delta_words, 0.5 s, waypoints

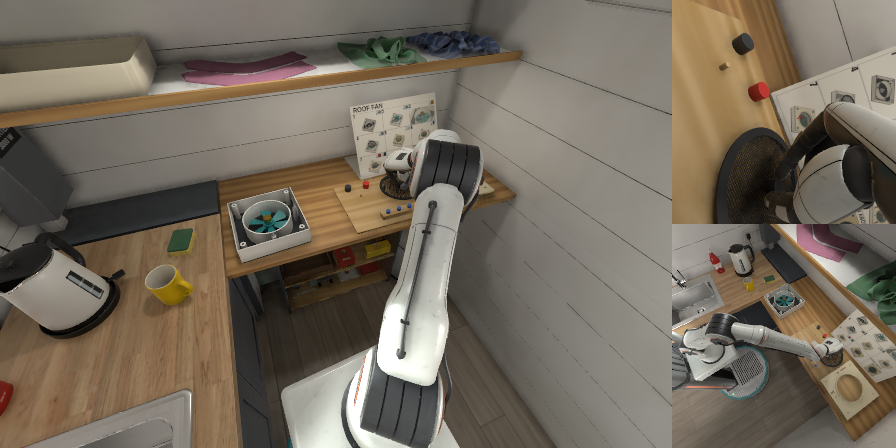R 266 681 879, 32 90 31, -67 -1 74, 6, tips 22 47 177, 24 87 178, 7 62 106, -14 57 94, -30 55 85. Camera 725, 0 73 68, 100 0 0

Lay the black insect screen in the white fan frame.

R left 11 up 27 near 4 ccw 1 close 6t501515495i500486495m502500492r500500492l501501492
